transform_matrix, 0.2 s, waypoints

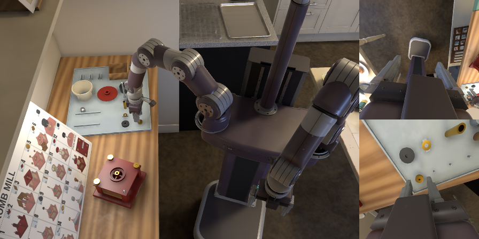R -78 -579 62, 0 -1 -100, -99 -14 0, 40. L 344 56 337, 0 0 -100, 0 -100 0, 94. Base. Camera 819 -91 1292, -60 -18 -78, -29 96 0
right matrix: 0.141 -0.990 0.004 -0.078 -0.990 -0.141 -0.011 -0.579 0.011 -0.002 -1.000 0.062; gripper: 0.040
left matrix: 1.000 0.000 0.000 0.344 0.000 -1.000 0.000 0.056 0.000 0.000 -1.000 0.337; gripper: 0.094
base: 0.000 0.000 0.000

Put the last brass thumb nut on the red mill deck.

right matrix: 0.141 -0.990 0.003 -0.077 -0.990 -0.141 -0.011 -0.579 0.011 -0.002 -1.000 0.061
left matrix: 1.000 0.000 -0.001 0.344 0.000 -1.000 0.000 0.056 -0.001 0.000 -1.000 0.337
